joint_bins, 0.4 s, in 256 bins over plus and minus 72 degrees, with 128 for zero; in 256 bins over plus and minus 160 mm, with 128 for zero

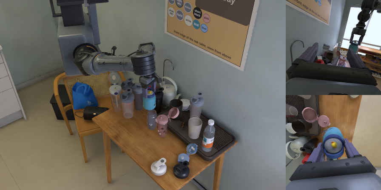R joints 113 44 -117 131 -72 6 44, 367 -199 350, 1 0 -100, -77 -64 0, 66. L joints 1 72 -78 131 47 23 -149, 311 147 354, 70 -69 17, -70 -71 0, 94. Torso joints 539. Base. Camera 87 -1533 1410, 14 77 -62, 98 -19 -2

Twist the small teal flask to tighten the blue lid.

140 110 136 119 128 148 68 151 132 128 129 128 122 125 129 255 128 128 128 128
